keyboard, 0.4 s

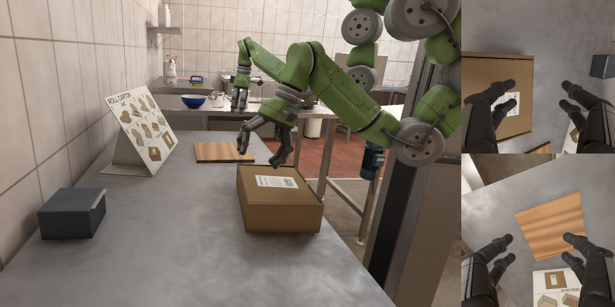R 46 229 1282, -8 100 1, -14 0 -99, 81, tips 18 -48 147, 18 49 147, -18 48 147, -18 -48 147. L 83 239 694, -37 93 -9, -92 -37 -9, 74, tips 18 45 146, 18 -45 147, -18 -45 146, -18 46 147. Base. Camera 404, 2 33 95, 100 -5 0

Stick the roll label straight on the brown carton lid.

R> x1 L> a41 r36 s52 k4 j15 x1
